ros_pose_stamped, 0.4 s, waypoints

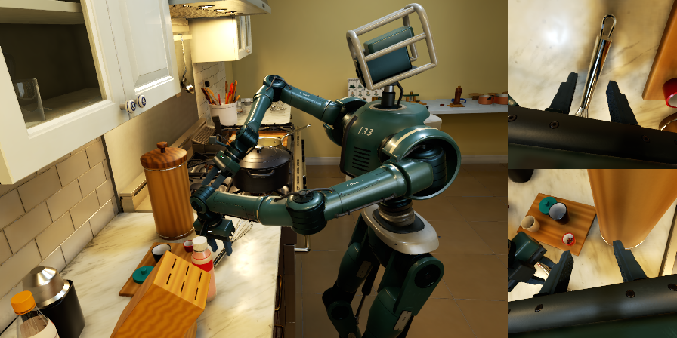R 575 -113 1095, 69 18 -70, 26 -97 1, 57. L 553 33 945, -16 -21 -96, 83 -56 -1, 42. Base. Camera 549 923 1565, -11 -92 -38, -99 15 -6
right_pose: {position: {x: 0.5754, y: -0.1126, z: 1.0950}, orientation: {x: -0.914, y: -0.122, z: -0.385, w: 0.048}}
right_gripper: {position: 0.0566}
left_pose: {position: {x: 0.5534, y: 0.0327, z: 0.9446}, orientation: {x: 0.875, y: 0.466, z: -0.121, w: 0.057}}
left_gripper: {position: 0.0417}
base: {forward: 0.0000, left: 0.0000, turn_left: 0.000}

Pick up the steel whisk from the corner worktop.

right_pose: {position: {x: 0.5753, y: -0.1124, z: 1.0953}, orientation: {x: -0.913, y: -0.122, z: -0.385, w: 0.049}}
left_pose: {position: {x: 0.5515, y: 0.0308, z: 0.9349}, orientation: {x: 0.875, y: 0.466, z: -0.120, w: 0.058}}
base: {forward: 0.0000, left: -0.0001, turn_left: 0.000}
